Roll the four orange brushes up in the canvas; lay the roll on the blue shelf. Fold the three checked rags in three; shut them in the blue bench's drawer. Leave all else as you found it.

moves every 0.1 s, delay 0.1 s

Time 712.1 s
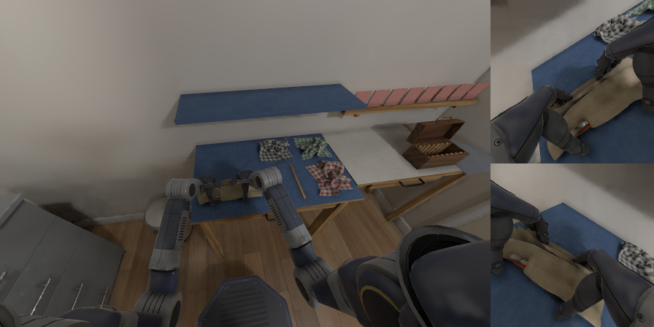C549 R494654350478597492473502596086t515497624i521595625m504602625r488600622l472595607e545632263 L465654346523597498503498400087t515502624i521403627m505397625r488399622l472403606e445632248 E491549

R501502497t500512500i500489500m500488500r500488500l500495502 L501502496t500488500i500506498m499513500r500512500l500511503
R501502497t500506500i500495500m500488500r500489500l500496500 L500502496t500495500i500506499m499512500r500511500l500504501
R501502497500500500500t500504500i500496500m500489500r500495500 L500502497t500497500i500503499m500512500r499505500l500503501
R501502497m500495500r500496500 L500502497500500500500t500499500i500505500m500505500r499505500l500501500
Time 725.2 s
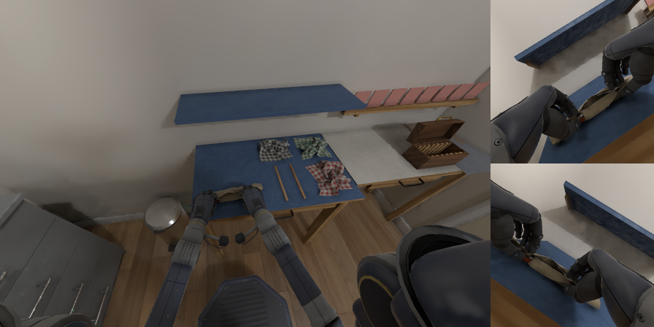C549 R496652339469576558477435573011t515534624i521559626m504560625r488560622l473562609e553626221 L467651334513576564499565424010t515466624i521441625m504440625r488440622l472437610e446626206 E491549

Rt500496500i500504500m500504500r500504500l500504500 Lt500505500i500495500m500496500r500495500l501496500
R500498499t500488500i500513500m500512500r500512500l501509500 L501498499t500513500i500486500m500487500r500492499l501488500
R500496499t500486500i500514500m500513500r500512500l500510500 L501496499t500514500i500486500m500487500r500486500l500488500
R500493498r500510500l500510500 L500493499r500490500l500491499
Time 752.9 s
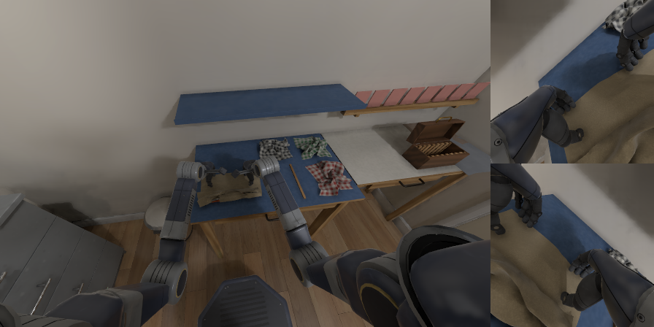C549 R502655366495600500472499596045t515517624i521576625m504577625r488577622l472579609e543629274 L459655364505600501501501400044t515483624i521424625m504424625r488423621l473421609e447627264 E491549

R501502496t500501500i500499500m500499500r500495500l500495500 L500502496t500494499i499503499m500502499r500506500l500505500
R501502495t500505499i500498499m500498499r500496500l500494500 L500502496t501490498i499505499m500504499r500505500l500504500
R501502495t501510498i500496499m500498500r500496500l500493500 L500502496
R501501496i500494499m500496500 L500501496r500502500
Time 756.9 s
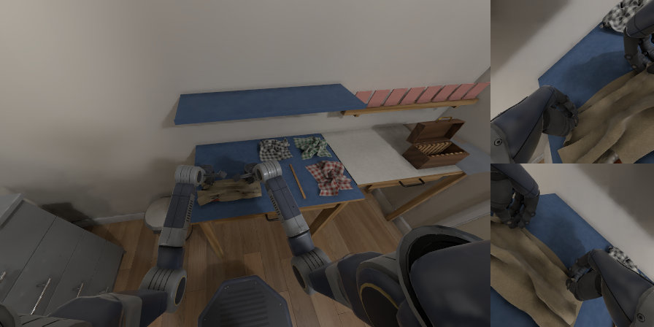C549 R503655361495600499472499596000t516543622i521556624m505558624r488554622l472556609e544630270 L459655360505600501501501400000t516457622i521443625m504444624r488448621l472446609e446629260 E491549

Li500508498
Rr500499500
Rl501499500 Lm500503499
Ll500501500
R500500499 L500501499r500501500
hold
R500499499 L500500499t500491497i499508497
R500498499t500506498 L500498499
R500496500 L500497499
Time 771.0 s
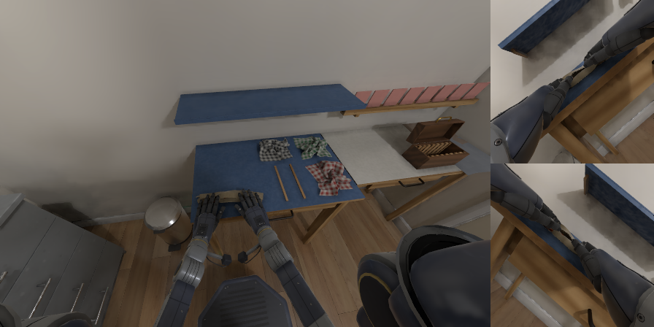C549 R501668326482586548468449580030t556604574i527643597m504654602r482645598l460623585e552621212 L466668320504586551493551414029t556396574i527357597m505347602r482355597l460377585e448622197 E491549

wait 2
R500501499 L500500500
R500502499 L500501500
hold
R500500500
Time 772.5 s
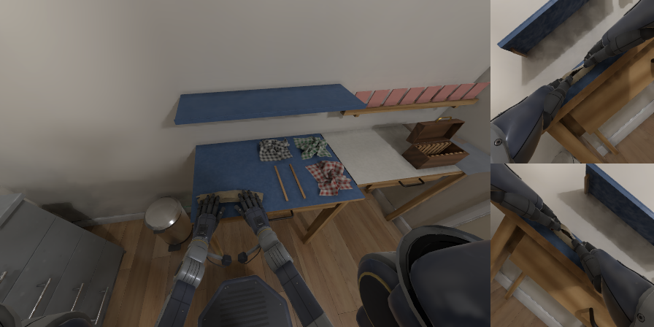C549 R501669326481586548468449580030t556604574i527643597m504654602r482645598l460623585e552622212 L466669320504586551493551414030t556396574i527357597m505346602r482355597l460377585e448622197 E491549

Lm500501500
hold
R500501500 L500501500
L500502500
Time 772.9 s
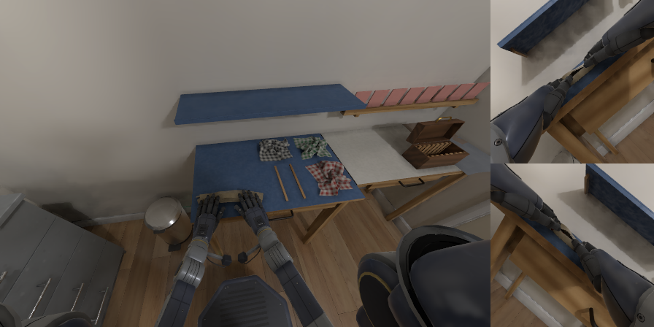C549 R501669326482586548468449580030t556604574i527643597m504654602r482645598l460623585e552622212 L466669320504586551493551414029t556396574i527357597m505347602r482355597l460377585e448622197 E491549

hold
Lm500500501
hold
hold
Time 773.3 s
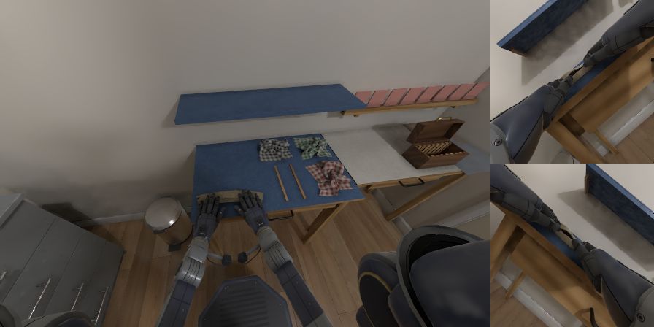C549 R501669326481586548468449580030t556604574i527643597m504654602r482645598l460623585e551622212 L466669321504586551493551414030t556396574i527357597m504346601r482355597l460377585e449622197 E491549

hold
hold
R500501499m500499500 L500501499
R500502499
L501501500m500501502
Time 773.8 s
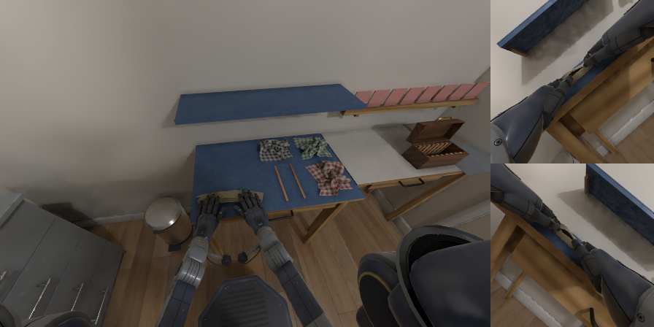C549 R501669326481586548468449580029t556604574i527643597m504653602r482645598l460623585e551622212 L465669320504586551493551415030t556396574i527357597m504346601r482355597l460377585e449622197 E491549

R501501500 L501501500
Rm501500501
R500500500 Lm500500499
hold
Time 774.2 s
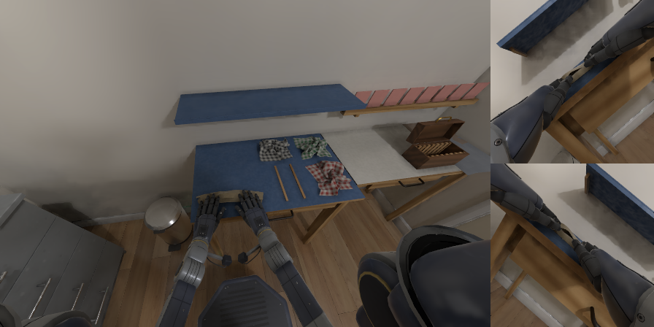C549 R501670326481586548468449580029t555604574i527643597m505654601r482645598l460623585e551622212 L466670320504586551493552415030t556396574i527357597m504346602r482355597l460377585e449622197 E491549

hold
Rm499500500 Lm500499498
R499500500 L500501500
Lm501499498
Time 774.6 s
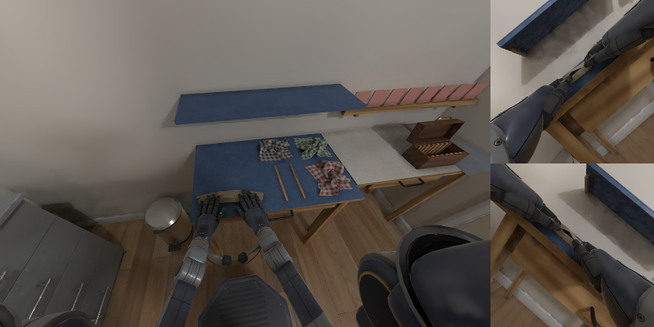C549 R501670326482586548468449580029t555604574i527644597m505653602r482645598l460623585e551622212 L466670320504586551493552415029t556396574i527357597m504347603r482355597l460377585e449622197 E491549

R500500500 Lm501499497
Lm501499497
Lm501498496
Lm501497494
R500501500 Lm501496493
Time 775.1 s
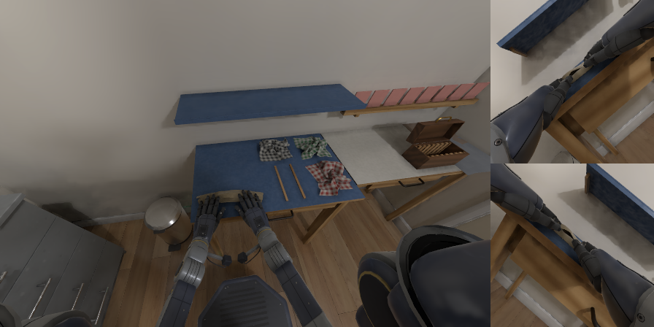C549 R501670326481586548468449580029t555604574i527644596m504653602r482645598l460623585e551622212 L466670321504586552493552415029t556396574i527357597m504347603r483355597l460377585e449622198 E491549

R500503500 L501501500m501495491
R500503501 L500501501m501494489
R500502503 L500500504m500494489
R499501505 L500500506m500497494
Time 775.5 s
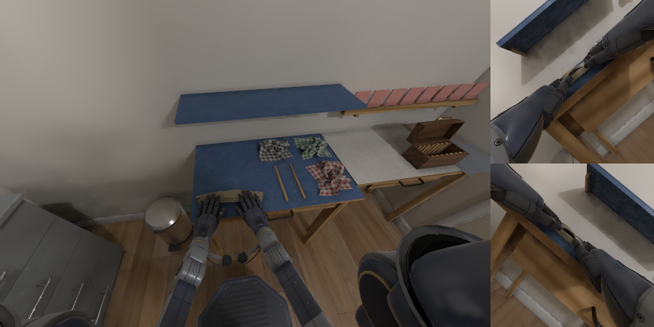C549 R501671326481586548468448580030t555604574i527644596m504654602r482645598l460623585e551622213 L466670321504586551493551415031t556396574i527356597m505343597r482355597l460377585e449622198 E491549

R499500506i500499502 L500500506m499501502r500501501
R499500506 L499500506m500503504
R499500506 L499500506m500502503
R499500506i501499500 L499500506500500500500m500502502r500500501
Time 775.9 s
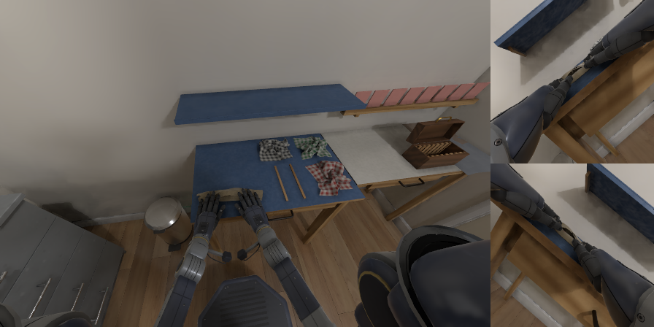C549 R501671329481586548468448580030t555604574i527645596m504654602r482645598l460623585e551623215 L465670324504586551493552415031t556396574i527356597m504343598r482355597l460377585e448624200 E491549

R499500506i501500500 L499500506i499500500m500503503
R499500506i501499501 L499500506
R499500506i500498502 L499500506m500503503
R499499504 L500500504
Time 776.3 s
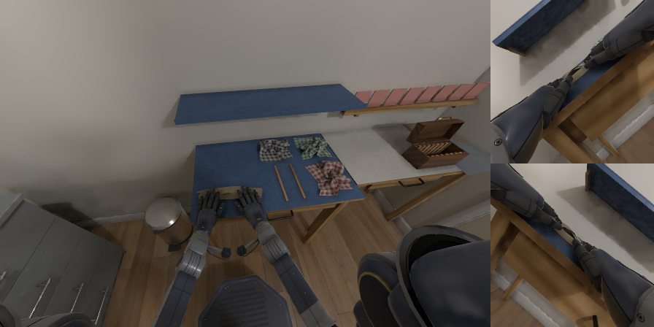C549 R500671332481586548468448580030t555604574i527645596m504654602r482645598l460623585e551625218 L465670326504586552493552415030t556396574i526356597m504346601r482355598l460377585e446625203 E491549

R500500502i500498502 Li500501500r500500499
L500500500
Ri499498502 Lr500500499
R500500499
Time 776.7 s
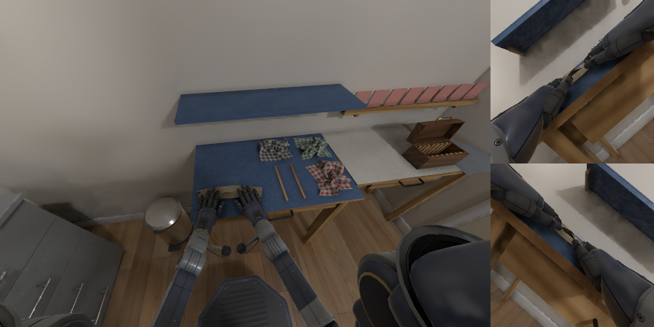C549 R500671333481586548469448580029t555604574i527644597m504654602r482645598l460623585e551625219 L465670328504586552493552415029t556396574i526357596m504347602r482355597l460377585e446626204 E491549

hold
Li500500501r500500501
Lm500500501
hold
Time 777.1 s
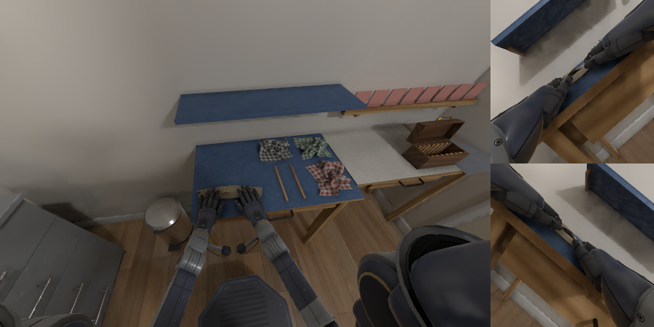C549 R500671333481586548468448580029t555604574i527643597m504654602r482645598l460623585e551625219 L465670328504586552493552415029t556396574i527356596m504347602r482354597l460377585e446626204 E491549

hold
hold
R500493500 L500493499i500501501
R500486500 L500486499
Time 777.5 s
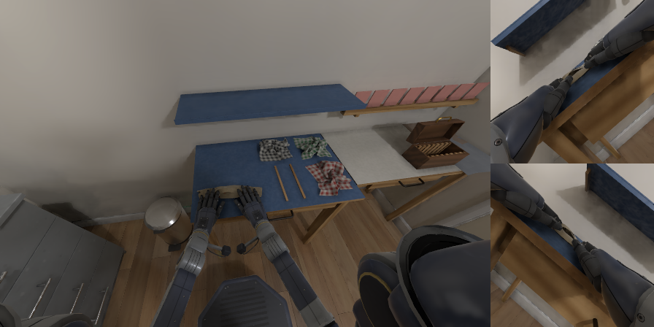C549 R500670333481586548468449580029t555604574i527643597m504654602r482645598l460623585e552625219 L465669327504586552493552415030t556396574i527356597m504346602r482355597l460377585e445625204 E491549

R500482500i500501500 L501483500
R500481501i500501499 L500482502i500499499m500500499
R499479508497502499500i500501499 L499478509497498500500
R497475516493503498500 L498474516493497500500
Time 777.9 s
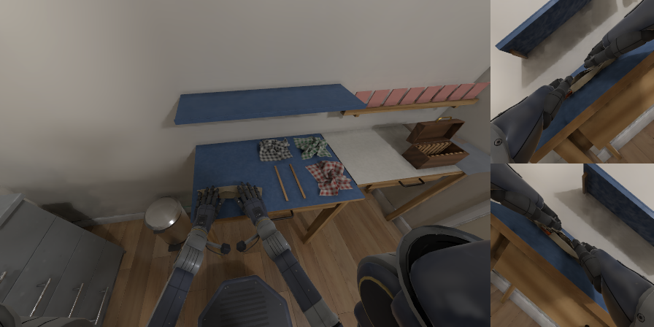C549 R500663333482586547469449580029t555604574i526643598m504654602r482645598l460623585e554626221 L464662328504586551494551414029t556396574i527357597m504347603r483355598l460377585e441626206 E491549

R496473519492503497500i500499500 L498473519492497500500
R496473519492503497500 L498473519492497500500
R497473518492503497500i500499500 L497473519491497500500
R497475516493503498500i501505494 L498474517492497501500
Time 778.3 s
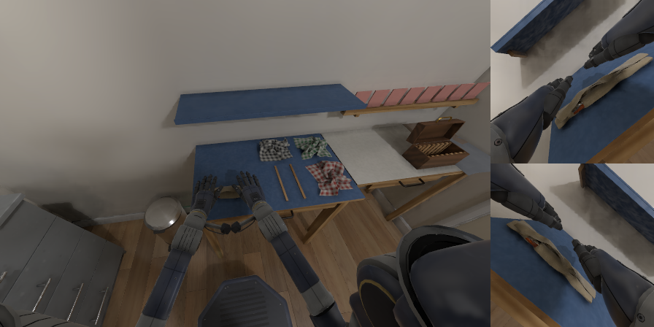C549 R499651341488592537471461587027t555604574i526638603m504654602r482645598l460623585e553631237 L463650336502592540498540408029t556396574i527356596m504347602r483355598l460377585e441631221 E491549

R498484509496502499500 L499484509495498501500
L500495502
hold
Ri500499500 L500499498
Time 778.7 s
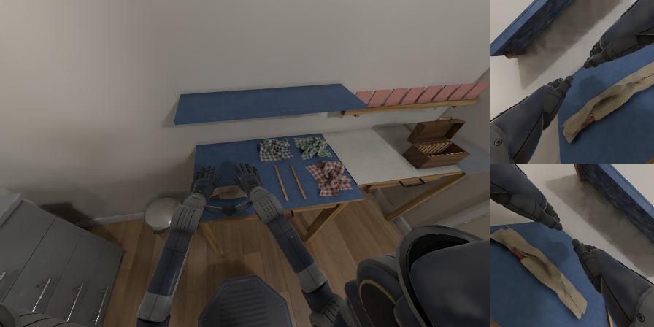C549 R498646345490594532473466590028t555604574i527641600m504654602r482645598l460623585e552632242 L463645340500594533500533406029t556396574i527356596m504347602r483355598l460377585e442632227 E491549

hold
Ri500499500 Lt510508505i499505506m500502503
Ri500505494 Lt522533521i497513514m500513512r501504504l501501501
Lt513562538i496529523m500526519r502514513l504506507
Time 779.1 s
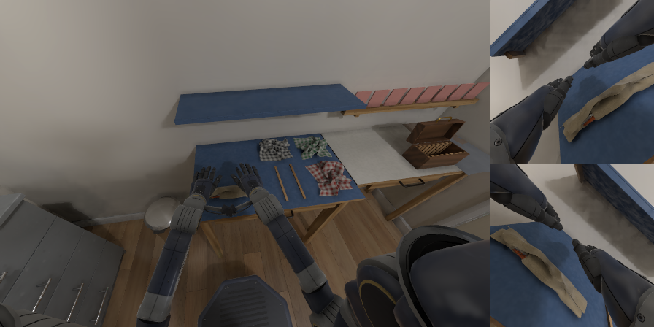C549 R498646345490594533473466590026t555604574i526638604m504654602r482645598l460623585e552632243 L463645340500594534500534406032t562400577i526359600m504348604r483355598l460377585e442632227 E491549

Lt479584544i496530520m500535516r504527519l507510511
Lt442584528i497520511m500529511r504525516l508512511
Ri500499500 Lt451551512i499511505m500517505r502516509l507512510
Ri501503496 Lt466528498m500510502r501513505
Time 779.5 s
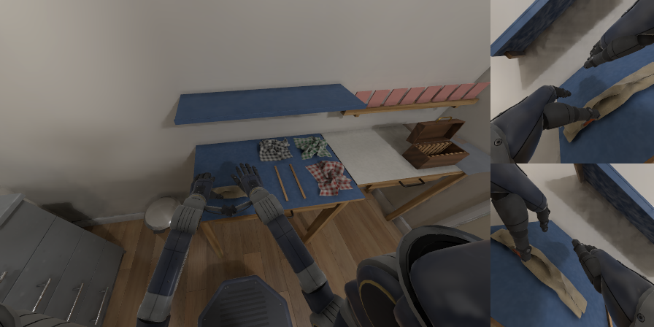C549 R498646345490594533473466590028t555604574i526641600m504654602r482645598l460623585e552632243 L463645340500594534500534406090t536495626i521393624m504386624r487383618l468389597e442632227 E491549

Lt489511497l502505503
Ri501504495 Lt494506498i500499500l502502502
Rt510492504i499498502m500498502 Ll502502502
Rt523467520i497487512m500489510r501495506l501499502 Lt499501500
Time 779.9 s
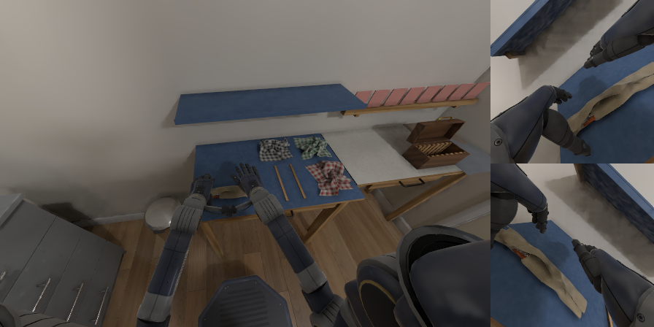C549 R498646345490594533473466590028t556604574i527640601m504653602r482645598l460623585e552632243 L463645340500594534500534406096t516512623i521395624m504394625r487393622l472395602e442632227 E491549

Rt514438538i496479516m500476517r503484514l503497505 Ll500500501
Rt480416545i496472518m500464519r504477518l507491510
Rt446419531m500467513r504472516l509485514
Rt447445512i499488506m500479506r502485508l507489510
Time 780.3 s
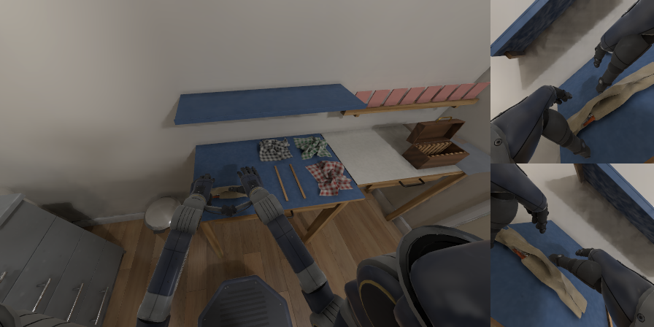C549 R498646345490594533473466590063t571546612i522618618m504628620r485629611l464619590e552632243 L463645340500594534500534406096t515512623i521396625m504394625r487393622l472397603e442632227 E491549

Rt470470499m500490502r501487505 Ll501501501
Rt488487497r501493502l502495503
Rt493495498 Ll500500501
R500499500t495501500i500499500r500496501l501499501 Li500501500m500501500r500502500
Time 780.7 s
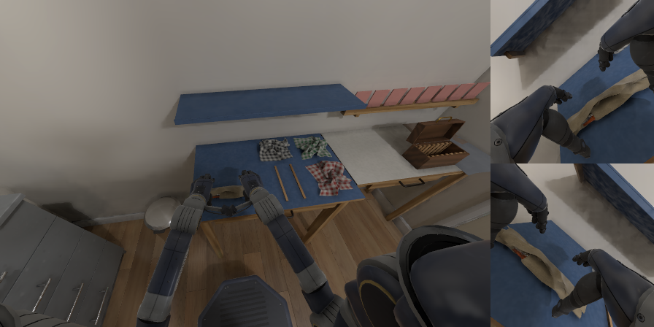C549 R498646345490594533473466590096t519489623i521606624m504607626r487608621l471603603e552632243 L463645340500594534500534406096t515512623i521396625m504394625r487393622l472397603e442632227 E491549

R500499502498500500500t497506502i500496502m500497500 L500499501499500499500t500495502i500503501m500502501
R501499504496500499500t499501500i500498500m500498499r500498500 L499499504496500499500t500498501i500499500
R501498508493500499500 L498498508493500499500m500501500
R501497512490500499500 L498497511490500499500
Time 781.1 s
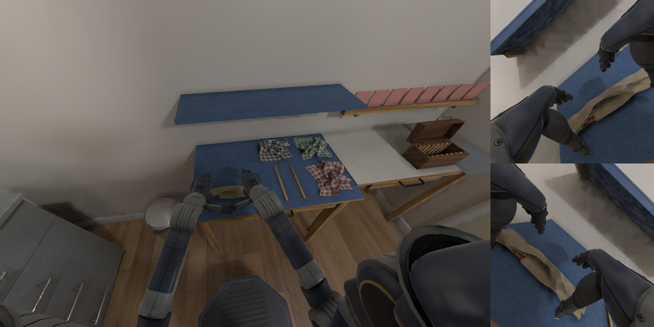C549 R499646346491595528473470591096t515491624i521601626m504604625r487605622l472603603e551633248 L463645341501595530500530405096t515509624i521397625m504395626r487395622l472398603e443633232 E491549

R502496514488500498500 L498497513488500498500
R502496514487500498500 L497497514487500498500
R502496513487500498500 L497497513487500498500
R501496513487500498500 L497496513488500498500
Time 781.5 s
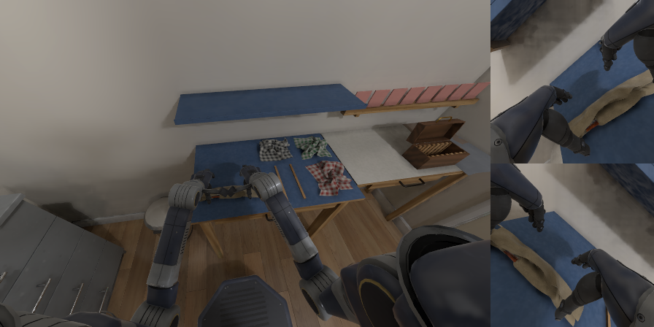C549 R499644352493599510472489595096t515490623i521599626m504604625r488605621l472603603e548632265 L462644346504599511501511401096t515510624i521396625m504396625r487395622l472398603e446632249 E491549

R501496514488500498500 L497496513488500499500
R502496515488500498500 L498497514487500498500
R502496514487500498500 L498497514487500498500e507487536
R502496514487500498500 L497497513488500498500
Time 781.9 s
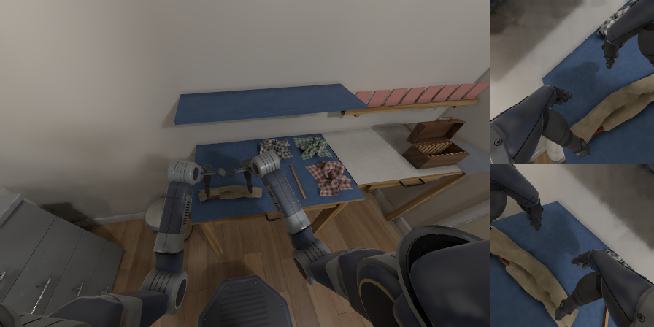C549 R500643358496599490472509596096t515489623i521599626m504604625r488605621l472603603e545626281 L461643352507599491501491400096t515510624i521396625m504396625r487395622l472398603e448627265 E491549

R501497513489499498500 L498497512489500498500
R501497512490500499500 L497497511490500499500
R501497508492500499500 L498498508492500499500
R501497504495500499500 L499498505495500499500
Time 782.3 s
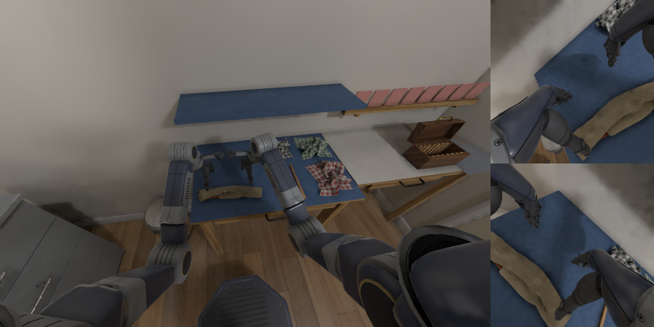C549 R501642362499597474472524593096t515489623i521599626m504604625r488605621l472603603e543621290 L460642356509597476500476403096t515510624i521396625m504396625r487395622l472398603e449622275 E491549

R500498501
hold
hold
hold
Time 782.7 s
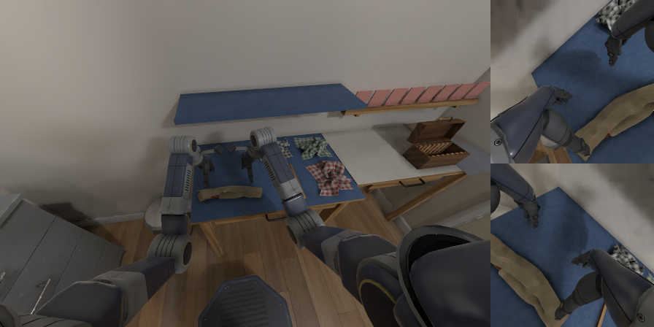C549 R501641363499595470472529592096t515489623i521599626m504604625r488605621l472603603e542619294 L460642357510595471500471404096t515510624i521396625m504396625r487395622l472398603e449620278 E491549

R501501498t500506501i500501499m500495500r500495500l500497502 L500500499t500494501i500506501m500504500r500504500l500504502
R501501497501501500500t500514501i500493499m500487500r500488500l501491504 L499501497501499501500t500486501i500514501m500512500r500512500l500510505
R502501494503503500500m500487500r500488500l501491504 L499501494503499501500t500487500i500513500m500512500r500512500l500510505
R503502491504504499500i500494498m500487500r500488500l500493503 L499502492504499501500t499490499i500510499m500512500r500512500
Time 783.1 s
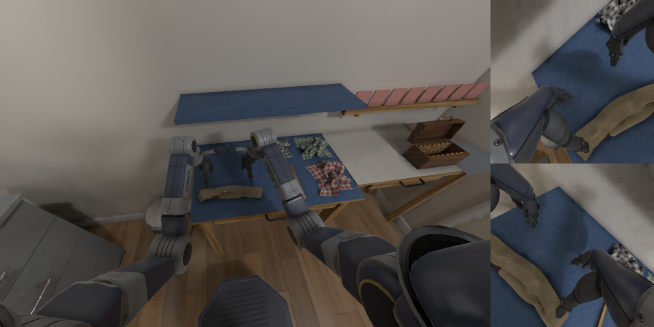C549 R501642363499595470473528592088t515495624i521597627m504598625r488599622l472599605e542620293 L459642357509596472501472404086t516503625i521403626m504401625r487400622l472404606e449620277 E491549

R504503489504504499500i500493499m500494500r500495500l500493503 L499503491505499501500t499499500i500499500m500502500l500503501
R504504488505504499500t500502498i500495500m500496500r500495500l500494502 L499504490505499501500t500492500i500504500m500505500r500506500l500503501
R504504488505505499500t500499500 L499504490505498501500t500497500i500501500m499500500
R504504488505505500500t500505500i500496500m500497500 L498503490505498501500t500493500i500505500m500502500
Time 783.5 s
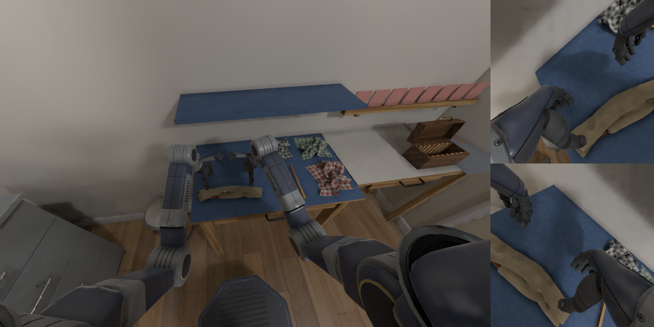C549 R503644359499598478480521596067t515505624i521587625m504587625r488587621l473588609e544625284 L459644354508598480503480402065t515492625i521412626m504411625r488413622l472411609e449625269 E491549

R504504488505505500500t500501500i500499500m499500500 L498503490506499501500t500501500i500502500m500503500
R504504488505505499500t500506500i500497500m500499500 L499504490506499501500t500497500m500502500
R503504488505505499500t500501500i500501500 L499504490505498501500t500502500m500502500
R503504488505505499500 L498504490505498501500m500501500
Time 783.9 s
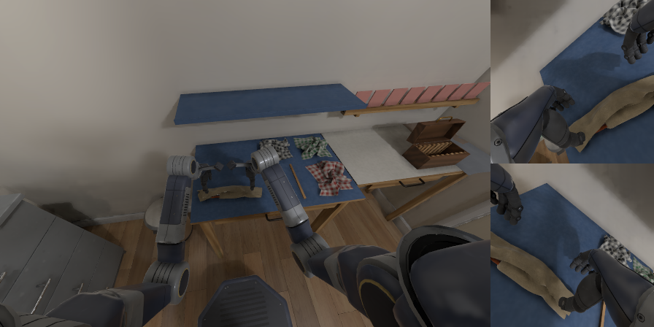C549 R505646354498599486488514598061t515509625i521584625m504585625r488586621l472588609e545629276 L458646350507599489506489401060t515489624i521415625m504414625r488414622l472412610e448629260 E491549

R504504488504504499500i500501500 L499505491504499501500
R504506489504504499500 L499507492503499501500
R502509492503503500500m500501500 L500510494
R501512494502502500500 L500512496501500500500
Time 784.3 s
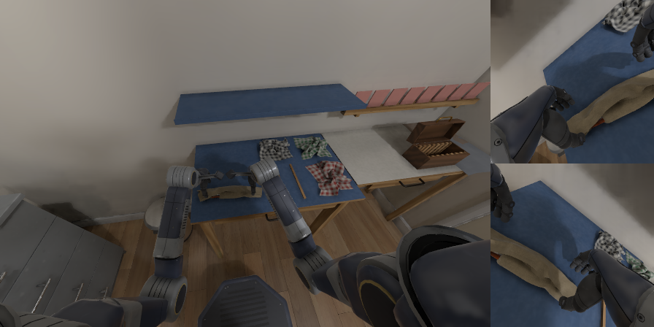C549 R506648350498600492494508600062t515508625i521585625m504585625r488586621l472588609e546631269 L457648347506600494508494400061t515491624i521415625m504414625r488414622l472412610e447630255 E491549

R501513496 L500512497
R501513496 L500510498
R501509498 L500508498
R501505499 L500505499
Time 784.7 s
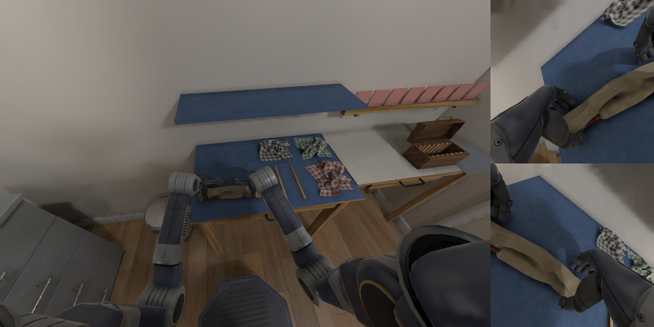C549 R506654348498600494496506600062t515508625i521585625m504586625r488586621l472588609e548632264 L457654346506600495508495400061t515491624i521415625m504414625r488414622l472412610e447631251 E491549

R500502499
L500500499
Rm499500501
hold
Rt500504500i500495500m500496501r500496500l500496500 Lt500496500i500504500m500504500r500504500l500502500
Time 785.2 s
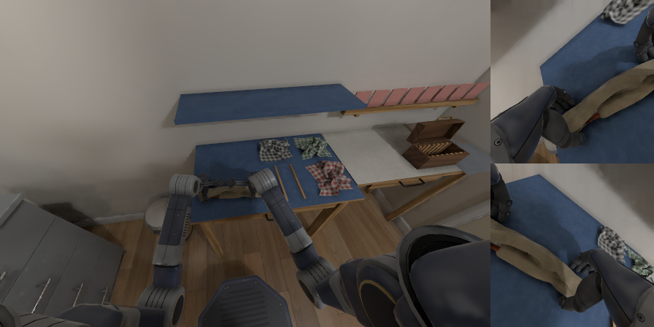C549 R506654349498600495496505600062t515508625i521585625m504585625r488586621l472588609e548632264 L457654346506600495508495400061t515491624i521415625m504415625r488414622l472412610e447631251 E491549

R501502498t500511500i500488500m500488501r500488500l500488500 Lt500488500i500512500m500512500r500512500l500510500
Rt500511500r500488500 L501500498l500510499
R501502497t500502500i500499500m500499500r500494500l500496500 Lt500497500i500501500m500501500r500505500l500506499
R500502496t500507499i500497500m500499500r500495500l500496500 L500499498t501493499i500503499m500501500r500505500l500506500
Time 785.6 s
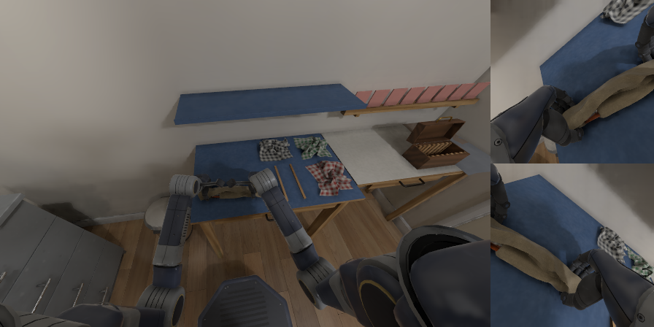C549 R507654349498600495496505600043t515518625i521575625m504576625r488574622l472577609e548632263 L457654346506600495508495400041t515481625i521425626m504425625r488425622l472423609e447631250 E491549

Rt500507499i500496500m500499500r500496500l500496500 L500499498t501493499i500504499m500501500r500505500l500505500
R500501497
Rt500504499i500496499m500496499r500497500l500497500 L500499498t500496500i500503500m500503500r500503500l500503500
R500501497t500503500i500497500m500496500r500497500l500496500 Lt500497500i500503500m500503500r500503500l500503500
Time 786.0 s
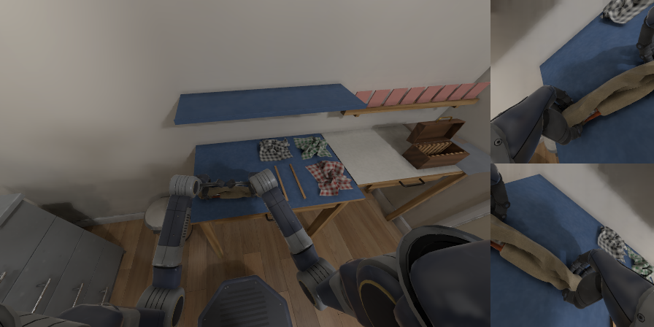C549 R507655348498600495496505600033t515525624i521571625m504575625r488570622l472572609e548632263 L457654345506600495508495400032t516475624i521428625m504426625r488430622l472428609e447631250 E491549

Rr500497500 L500499498
R500500497t500500501 Lt500499500m500502500r500503500l500503500
Ri500498500m500498500r500497500l500498500
Rm500498500r500497500l500497500 Lt500501500r500502500l500502500
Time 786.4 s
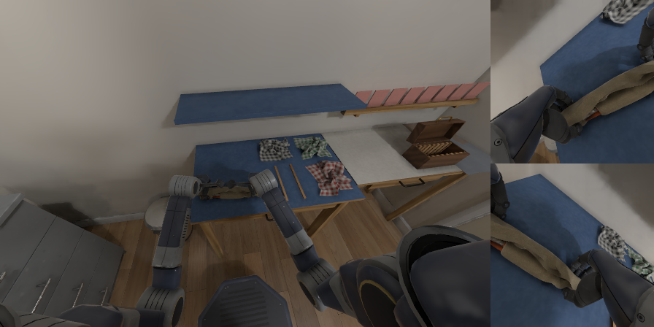C549 R506655347498600494496506600030t515526624i521570625m504572625r488567622l472569609e548632263 L457654345506600495508495400029t516474624i521430625m504429625r488433622l472431609e446632250 E491549

Ri500498500m500498500r500497500 Lm500501500
Ri500498500l500498500
Rm500499500 Lt500501500
Ri500498500m500499500r500499500l500499500
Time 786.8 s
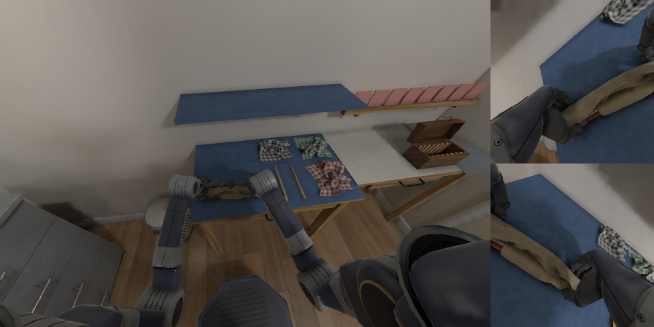C549 R506655347498600494496506600029t515525624i521569626m504570625r488564622l472566609e548632263 L457654345506600495508495400030t516475624i521430625m504430625r488435622l472432609e447631250 E491549

L500499498
Ri500498500m500499500r500499500l500499500 Lt500501500
hold
Rr500499500
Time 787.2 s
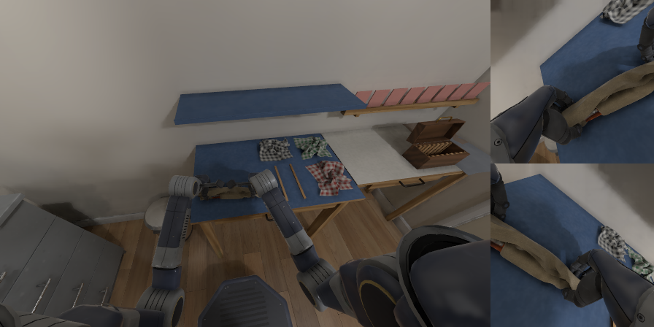C549 R506655347498600494496506600028t515525624i521568626m504569625r488563622l472565609e548632263 L457654345506600495508495400031t515476624i521430625m504430625r488435622l472432609e446632250 E491549

Rl501499500
hold
Ri500498500
Ri500499500r500501500l500501500 L501499499t500501500i500499500m500499500r500499500l500499500
R501500498499500500500t500496500i500503500m500504501r500507500l499507500 L501498498t500503500i500496500m500496500r500495500l500495500
R501500497t500492500i500508499m500507500r500510500l500513500 L500498498499500500500t500506500i500494500m500494500r500490500l500490500
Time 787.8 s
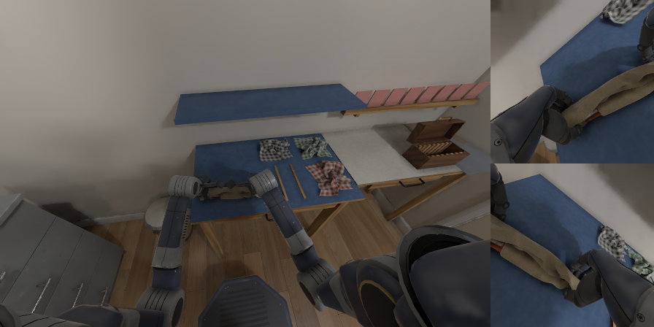C549 R506654347498600494496506600030t515525624i521569626m504569625r488564622l472566610e548632263 L458654344506600495508495400033t515477624i521429625m504428625r488433622l472431609e447632250 E491549

R501500497498500499500t500492500i500508499m500508500r500510500l500514500 L500499497t500506500i500494500m500494500r500490500l500489500
R501499497i500508500m500507500r500509500 L500499497498500499500r500493500
Ri500506500m500505500 L501499498
R500499498499500500500 L501498498499500500500
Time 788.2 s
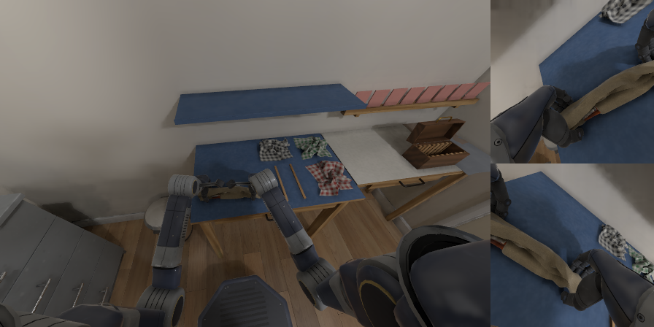C549 R507654346499600492496508600045t515517624i521577625m504577625r488576622l472580610e548632263 L458654344507600493508492401045t515483624i521423625m504423625r488423622l472420609e447631250 E491549

R501498497 L501498497499500500500
R501498497499500500500 L500498498499500500500
R501499498499500500500i500499500m500499500 L500499498499500500500
R500497499498500500500i500498500 L500498498498500500500
